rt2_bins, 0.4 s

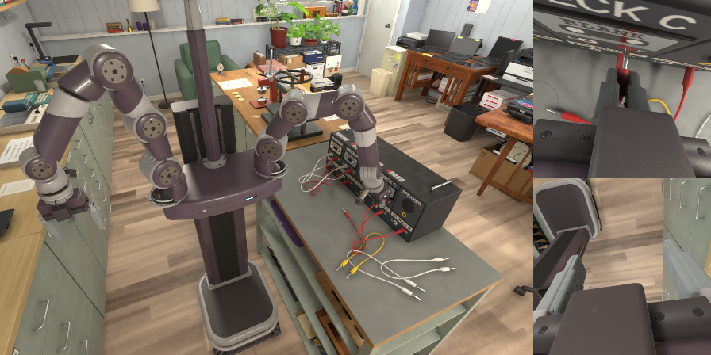R 149 -435 303, 0 0 -100, 0 -100 0, 94. L 248 591 111, -2 48 -88, 100 4 0, 12. Base. Camera 831 -154 889, -73 30 -62, 39 92 0

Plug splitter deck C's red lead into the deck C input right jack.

0 128 127 128 128 128 128 0 127 138 130 120 128 129 255 128 128 128
